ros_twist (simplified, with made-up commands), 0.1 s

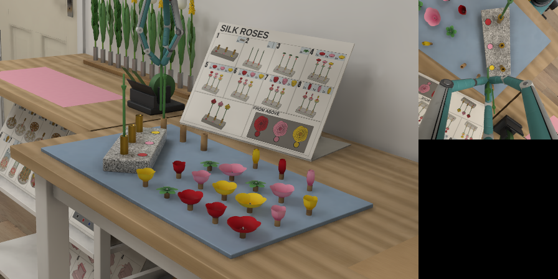R 619 -26 218, 1 0 -100, -15 99 0, 2, tips 0 -8 199, 6 3 199, -6 4 199. Base. Camera -320 -1257 515, 64 71 -30, 76 -65 5

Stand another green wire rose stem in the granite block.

twist: {linear: {x: -0.170, y: -0.005, z: -0.008}, angular: {x: 0.00, y: 0.00, z: 0.00}}
gripper: {position: 0.000}
thumb: {thumb_x: 0.000, thumb_y: 0.000, thumb_z: 0.000}
index: {index_x: 0.000, index_y: 0.000, index_z: 0.000}
middle: {middle_x: 0.000, middle_y: 0.000, middle_z: 0.000}
cmd_vel: {linear: {x: 0.000, y: 0.000}, angular: {z: 0.00}}
